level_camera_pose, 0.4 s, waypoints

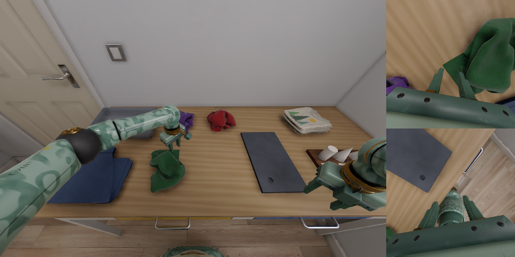R 380 427 129, 0 100 -1, 75 0 -66, 57. L -92 547 402, 0 100 -1, -71 -1 -71, 34. Base. Head 0 46. Camera 597, 0 72 70, 100 0 0
R595607282500600499575500434057 L477637351500600499429499429034 B500500500 E500500

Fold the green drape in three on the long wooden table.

L477644351500600500429500429034
